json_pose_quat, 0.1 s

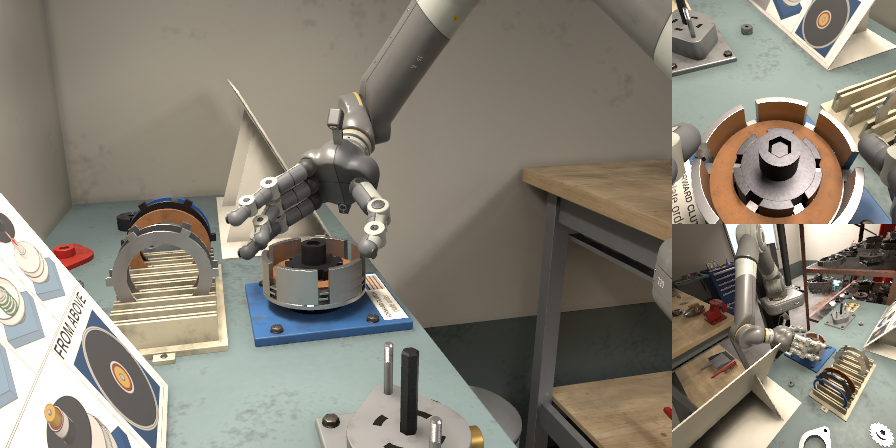R 571 -72 97, 13 89 -43, 99 -14 1, 118, tips 0 -75 176, 30 96 176, 0 67 178, -30 96 176. Base. Camera 424 640 332, 16 -95 -29, -99 -16 -2
{"arm": {"position": [0.571, -0.072, 0.097], "rotation": [0.345, -0.639, -0.556, -0.405], "gripper": 0.118, "thumb": [0.000, -0.075, 0.176], "index": [0.030, 0.096, 0.176], "middle": [0.000, 0.067, 0.178], "ring": [-0.030, 0.096, 0.176]}, "base": [0.000, 0.000, 0.000]}

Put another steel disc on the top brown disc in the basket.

{"arm": {"gripper": 0.131, "thumb": [0.000, -0.079, 0.176], "index": [0.030, 0.117, 0.163], "middle": [0.000, 0.076, 0.178], "ring": [-0.030, 0.119, 0.162]}, "base": [0.000, 0.000, 0.001]}
